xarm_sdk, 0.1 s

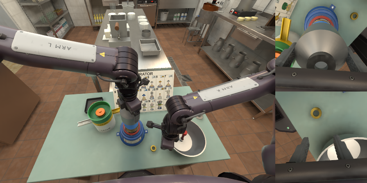R 294 -156 130, 0 0 -100, 94 -33 0, 50. L 401 4 271, 0 0 -100, -87 -49 -1, 93. Base. Camera 134 -8 717, 66 -6 -75, -9 -100 0
right.set_servo_cartesian([294.2, -156.3, 129.9, 179.8, -0.1, 70.7])
right.set_gripper_position(384)
left.set_servo_cartesian([401.0, 4.0, 270.6, -179.7, 0.1, -60.7])
left.set_gripper_position(720)
base.move(0.0, 0.0, 0.0)

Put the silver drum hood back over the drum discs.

right.set_servo_cartesian([294.4, -156.4, 129.8, 179.8, -0.1, 70.7])
left.set_servo_cartesian([401.2, 4.2, 258.0, -179.7, 0.2, -60.7])
left.set_gripper_position(642)
base.move(-0.2, 0.2, 0.0)
